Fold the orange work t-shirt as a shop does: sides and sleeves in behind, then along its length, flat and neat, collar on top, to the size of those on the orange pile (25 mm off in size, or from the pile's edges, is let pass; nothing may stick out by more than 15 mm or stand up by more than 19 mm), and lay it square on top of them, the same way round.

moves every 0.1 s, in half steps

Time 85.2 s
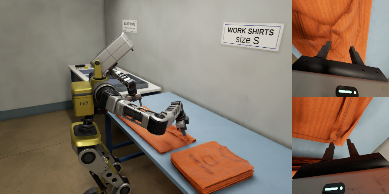C520 R564669544534590526519466592040e515615464 L486669633523597509597476505060e427605682

R508482517482472512500e514494518 L522486503498534512500e517482496
R512486520482472512500e528488546 L524488503498534512500
R511492522482474512500e530486552 L524492505500534512500
R513492522482474512500e527486554 L528496506501534510500
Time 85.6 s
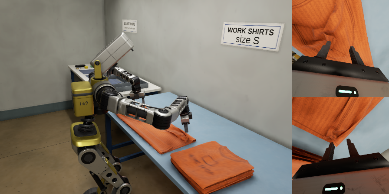C520 R566666548520596520501479598040e520613474 L491666633516599504597485480060e431602682

R515496522482474512500 L530500506501534510500
R517498524485474510500 L528502506501534510500
R517502526485474510500 L528502506499532510500
R517502524485476510500 L528504506499530510500
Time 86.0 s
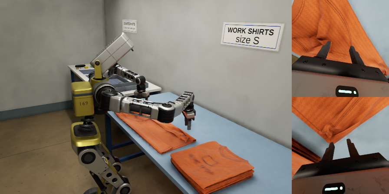C520 R570666553509599511483491598040e525611487 L497667635508600500590493456060e437601680

R515504524487480508500 L525506507501528510500
R514504520489482507500 L523506507501524508500
R512502518489482507500 L522504505501520506500
R510502515491486505500 L518504504501518506500
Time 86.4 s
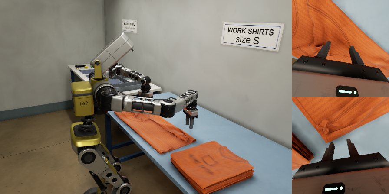C520 R573667558501600502469498595040e528610500 L502668636502600500580498440060e443602677

R507502509496492503500 L510504501499510504500
hold
hold
hold
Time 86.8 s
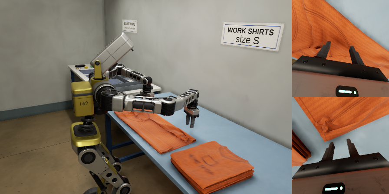C520 R574667559499600500465500594040e528610503 L503668636500600500577500436060e445602677

R494506497500500498520 L496504501500504500492
R489510493 L492508503500506500500
R485514488 L487512504500508502500
R483514488 L487514504500510502492
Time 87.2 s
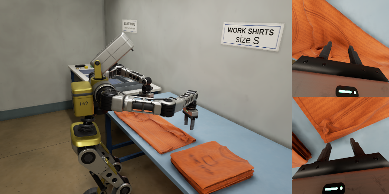C520 R572669557500600500465500594060e528611500 L502670637499600500575500433052e444603677

R481518488 L485518504498510502500e492498503
R481520488 L486520502498512502492e491502505
R483524488 L486520502500512502500
R487526490 L486520502500512502494
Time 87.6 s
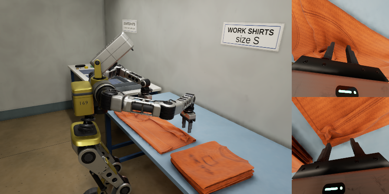C520 R568673555500600500465500594060e527612495 L499674637498600499568500427036e442604678

R489528491 L488522502498512502500
R491528493 L490522501498512502500
R493526495 L490520499500510502500
R495524495 L492518499500510500500
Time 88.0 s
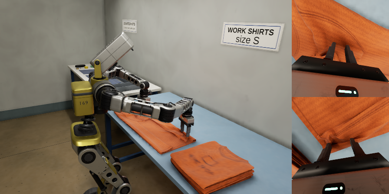C520 R566679553500600500465500594060e526615493 L496678637496600498562501421030e441606678

R495524495 L494518499498508500500
R495520495 L492514499498506502500
R493510493 L487508494499504504500
R489504491 L481502492499502504500
